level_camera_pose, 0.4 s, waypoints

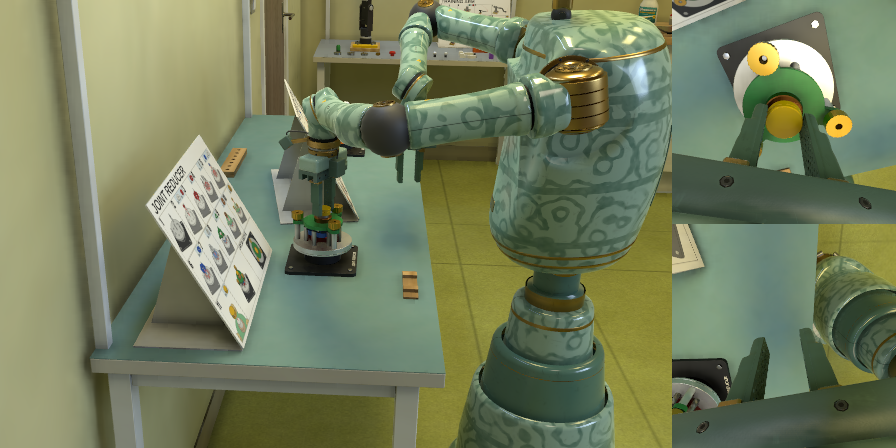R 176 578 1725, 1 100 1, 99 -1 15, 31. L -18 593 1559, 0 100 1, 56 -1 83, 32. Base. Camera 1538, 1 37 93, 100 -2 0
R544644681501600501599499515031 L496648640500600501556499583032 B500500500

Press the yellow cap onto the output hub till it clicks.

R544644681501600501599499514030 L496649640500600501556499583000
